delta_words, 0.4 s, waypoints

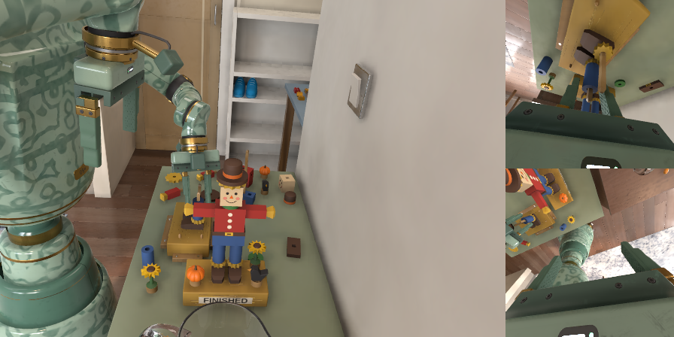R -183 241 500, -9 100 1, -12 0 -99, 110. L -90 518 765, 14 89 -44, 95 0 30, 37. Base. Camera 635, 4 48 88, 100 -8 0

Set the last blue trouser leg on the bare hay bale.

R right 1 tipaway 0 L left 2 up 12 away 6 tipaway 0 B500500500
